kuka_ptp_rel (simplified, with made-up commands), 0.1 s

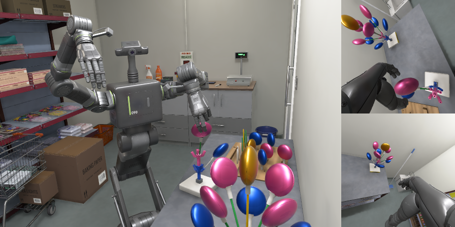R joints 126 40 -75 62 -98 102 -160, 519 -323 1408, -1 0 -100, 100 0 -1, 96, tips 15 -12 123, 21 106 124, 4 106 125, -13 107 122, -28 104 102. L joints 106 5 -83 51 78 -100 12, 573 70 1190, -26 43 -86, -85 33 42, 66, tips 15 -6 124, 24 -87 125, 6 -87 125, -10 -40 66, -21 -39 60. Torso joints 346. Base. Camera 1467 -534 1547, -85 44 -28, 47 88 -6

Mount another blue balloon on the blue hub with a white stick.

R: PTP_REL {A1 0.01, A2 -0.08, A3 -0.01, A4 -0.01, A5 -0.01, A6 0.01, A7 0.05}
L: PTP_REL {A1 -0.06, A2 0.48, A3 -0.05, A4 -1.36, A5 -0.27, A6 -0.84, A7 2.22}
L: GRIP(66.3)
